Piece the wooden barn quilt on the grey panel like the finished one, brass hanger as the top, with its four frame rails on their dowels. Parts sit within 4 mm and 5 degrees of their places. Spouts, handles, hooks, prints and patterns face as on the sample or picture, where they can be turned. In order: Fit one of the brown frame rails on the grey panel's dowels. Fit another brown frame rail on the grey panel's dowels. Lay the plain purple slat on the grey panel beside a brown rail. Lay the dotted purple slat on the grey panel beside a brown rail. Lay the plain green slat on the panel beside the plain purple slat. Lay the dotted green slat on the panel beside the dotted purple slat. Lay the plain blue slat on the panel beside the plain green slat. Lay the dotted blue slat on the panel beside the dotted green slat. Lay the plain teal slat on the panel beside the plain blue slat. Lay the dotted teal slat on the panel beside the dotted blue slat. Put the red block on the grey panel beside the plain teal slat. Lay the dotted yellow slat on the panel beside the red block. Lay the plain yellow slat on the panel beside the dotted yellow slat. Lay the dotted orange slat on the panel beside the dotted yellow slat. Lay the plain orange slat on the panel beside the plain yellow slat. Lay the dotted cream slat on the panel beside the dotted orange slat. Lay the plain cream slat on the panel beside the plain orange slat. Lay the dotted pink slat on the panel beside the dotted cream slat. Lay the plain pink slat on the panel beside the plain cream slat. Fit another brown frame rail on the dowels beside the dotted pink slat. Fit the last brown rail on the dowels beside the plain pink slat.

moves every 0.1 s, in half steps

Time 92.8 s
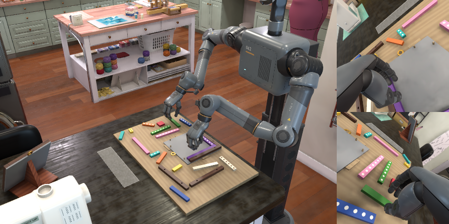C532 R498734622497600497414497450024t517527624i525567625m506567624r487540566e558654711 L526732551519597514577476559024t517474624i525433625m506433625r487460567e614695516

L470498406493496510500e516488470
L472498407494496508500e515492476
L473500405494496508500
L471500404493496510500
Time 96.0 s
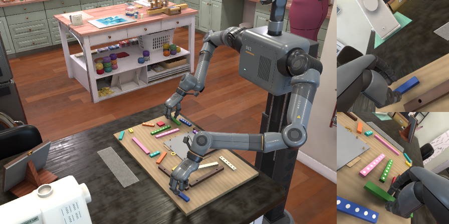C532 R498736622497600497414496449013t517532623i525561625m506562624r487540564e560657711 L505735485498600498573503568024t517474624i525433625m506433625r487460567e615684499

R511474479502478501500i499494498r500500497
R515482463500468500500r500500497
R519490451501464498500r500500497 L500500500
R522494444500462500500
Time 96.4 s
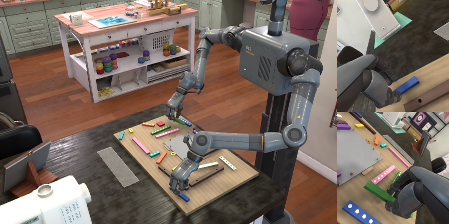C532 R501732615497600497426496433013t517532623i525561624m506561624r487540561e554652710 L505735485498600498573503568024t517474624i525433625m506433625r487460567e615684499

R525498443500462500500r500501497
R524500445500464500500
R523498447498462499500
R523498447498462499500r500501498
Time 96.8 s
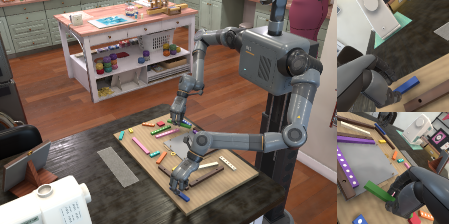C532 R507732601498600497452496413013t517532623i525561624m506561624r487541558e545653705 L505735485498600498573503568024t517474624i525433625m506433625r487460567e615684499

R523500447500462500500
R524500445501462498500
R524500445501464498500
R524498445500464500500
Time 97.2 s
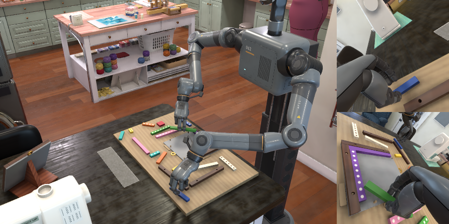C532 R512732589499600497478497403013t517532623i525561624m506561624r486542556e536654698 L505735485498600498573503568024t517474624i525433625m506433625r487460567e615684499

R524498445500462500500
R524498445500462500500
R521500446500462500500
R524500445498462499500
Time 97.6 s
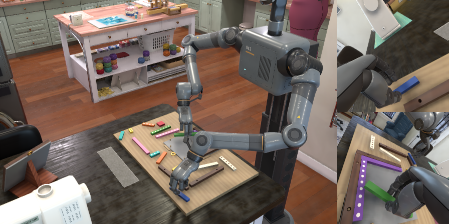C532 R517732577500600497507497400013t517532623i525561624m506561624r486542556e527655688 L505735485498600498573503568024t517474624i525433625m506433625r487460567e615684499

R524498445498462499500
R524498445500462500500
R524500445500462500500
R524502445500462500500
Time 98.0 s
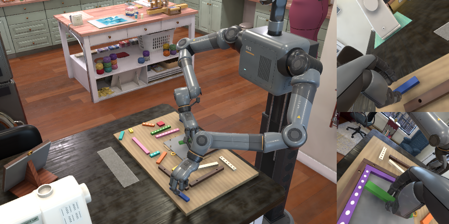C532 R523732565501600497535497406013t517532623i525561624m506561624r486542556e519655674 L505735485498600498573503568024t517474624i525433625m506433625r487460567e615684499

R523502447500464500500
R518504457500468500500
R513504471500474500500
R507504486500484500500
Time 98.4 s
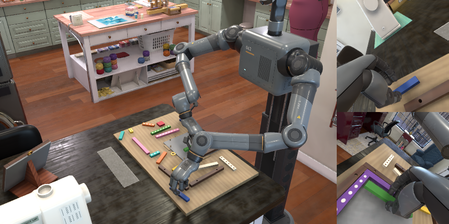C532 R526733557502600498555497417013t517532623i525561624m506561624r486542556e515657662 L505735485498600498573503568024t517474624i525433625m506433625r487460567e615684499

hold
hold
hold
hold
hold
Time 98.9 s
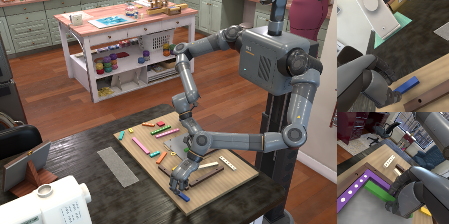C532 R526733557502600498556497417013t517532623i525561624m506561624r486542556e514658661 L505735485498600498573503568024t517474624i525433625m506433625r487460567e615684499

R501508503500504500500
R501516503502506501500t501507499i500495499
R503518504t500502500i500498500m500499500
R501516503t500499500i500501500m500501500
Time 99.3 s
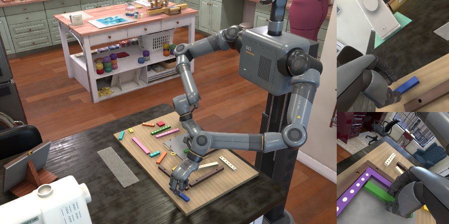C532 R526736558501600498554498416014t516531624i525561625m506562624r486542556e515659661 L505735485498600498573503568024t517474624i525433625m506433625r487460567e615684499

R502512501i500502500m500502500
R503506499t500499500i500502500m500502500
Rt500498500i500503500m500503500
R502500501499500497500t500497500m500503500
